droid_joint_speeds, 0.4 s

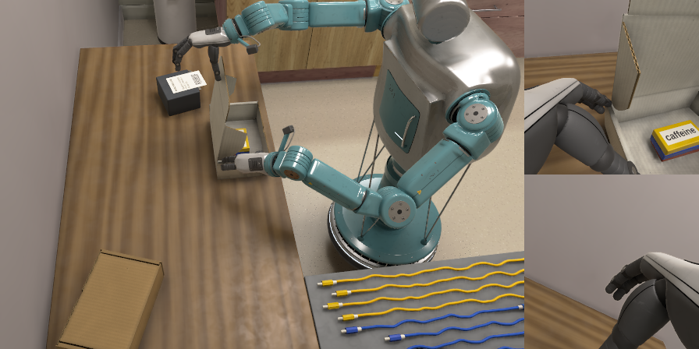R joints 98 19 -56 76 26 -78 63, 758 -139 1080, 46 12 -88, 86 -30 41, 94, tips 10 -30 114, 21 79 125, 4 80 126. L joints 65 19 -38 82 58 -63 43, 652 33 873, -12 -66 -74, -99 13 4, 96, tips 15 12 123, 21 -106 124, 4 -106 125. Torso joints 188. Base. Camera 948 870 1940, -24 -57 -79, -95 32 6

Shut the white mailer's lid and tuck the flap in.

[0.00, 0.00, 0.00, -0.01, 0.00, 0.01, 0.00, 0.02, 0.000, 0.000, 0.000, 0.000, 0.000, 0.000, 0.000, 0.000, 0.000, -0.07, -0.04, -0.03, -0.04, -0.05, 0.09, -0.03, 0.00, 0.000, 0.000, 0.000, 0.000, 0.000, 0.000, 0.000, 0.000, 0.000, 0.000, 0.000, 0.000, 0.000]
